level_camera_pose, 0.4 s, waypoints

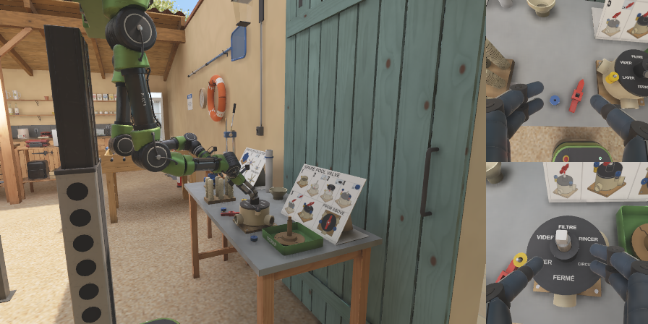R 28 365 1253, 54 78 33, 51 0 -86, 57, tips 0 -38 145, 12 37 146, -12 36 146. L -133 302 1433, 60 78 18, 35 -5 -94, 58, tips 0 38 145, 12 -37 147, -12 -37 147. Base. Camera 1329, 0 17 99, 100 1 0
R507591563554578533551500414057t500500500i500500500m500500500 L467576608560578518535495406058t500500500i500500500m500500500 B500500500

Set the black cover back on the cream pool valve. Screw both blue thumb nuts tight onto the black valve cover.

R507588541535592516546498411058i500501500m500501500 L469585611531593521572492431058
